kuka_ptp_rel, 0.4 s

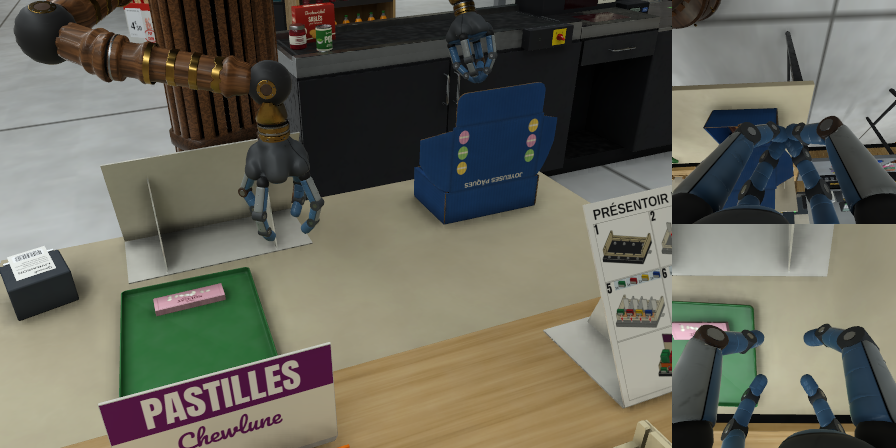R joints 66 80 -106 107 75 -78 23, 615 -376 148, 0 0 -100, 93 36 0, 83, tips 0 -52 179, 51 0 179, 0 51 179, -51 0 179. L joints 97 91 -110 133 68 -49 -30, 518 437 239, 41 -16 -90, -25 92 -28, 6, tips 0 16 175, 7 3 175, -2 -9 175, -9 4 175. Torso joints 441. Base. Camera 1477 -1027 735, -64 59 -49, 70 72 -5

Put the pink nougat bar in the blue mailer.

R: PTP_REL {A1 9.51, A2 0.13, A3 -2.67, A4 0.13, A5 -0.84, A6 2.48, A7 -8.72}
R: GRIP(82.6)
L: PTP_REL {A1 -0.05, A2 0.09, A3 0.12, A4 -0.01, A5 0.18, A6 -0.03, A7 -0.01}
L: GRIP(9.4)
L: SET_thumb({thumb_x 0.0, thumb_y 5.1, thumb_z 3.3})
L: SET_index({index_x 7.9, index_y -0.2, index_z 5.0})
L: SET_middle({middle_x 0.2, middle_y -7.3, middle_z 5.1})
L: SET_ring({ring_x -7.7, ring_y -1.2, ring_z 4.8})
SET_torso({t1 -1.1})
